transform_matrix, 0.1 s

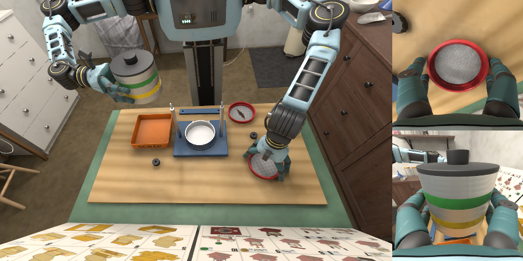R 445 -177 1090, 14 99 -5, 99 -14 0, 104, tips 19 -59 131, 19 61 132, -19 60 132, -19 -60 132. L 580 210 832, 0 0 -100, 64 77 0, 112, tips 19 66 131, 19 -66 131, -19 -66 131, -19 66 131. Base. Camera 853 37 1404, -58 -9 -81, -3 100 -9
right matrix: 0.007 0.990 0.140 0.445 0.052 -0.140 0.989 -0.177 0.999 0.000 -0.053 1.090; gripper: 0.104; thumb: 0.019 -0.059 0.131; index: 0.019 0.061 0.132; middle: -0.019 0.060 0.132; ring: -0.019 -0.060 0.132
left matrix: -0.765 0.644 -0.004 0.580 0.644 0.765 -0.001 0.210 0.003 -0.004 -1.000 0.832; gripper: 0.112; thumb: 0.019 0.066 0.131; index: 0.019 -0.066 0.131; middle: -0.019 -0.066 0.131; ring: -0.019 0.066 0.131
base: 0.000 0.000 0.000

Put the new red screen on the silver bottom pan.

right matrix: 0.006 0.990 0.140 0.445 0.050 -0.140 0.989 -0.177 0.999 0.001 -0.050 1.091; gripper: 0.089; thumb: 0.019 -0.024 0.133; index: 0.018 0.006 0.130; middle: -0.020 0.008 0.130; ring: -0.020 -0.008 0.130
left matrix: -0.765 0.644 -0.001 0.580 0.644 0.765 -0.001 0.210 0.000 -0.002 -1.000 0.831; gripper: 0.096; thumb: 0.019 0.054 0.131; index: 0.019 -0.054 0.131; middle: -0.019 -0.054 0.131; ring: -0.019 0.054 0.131
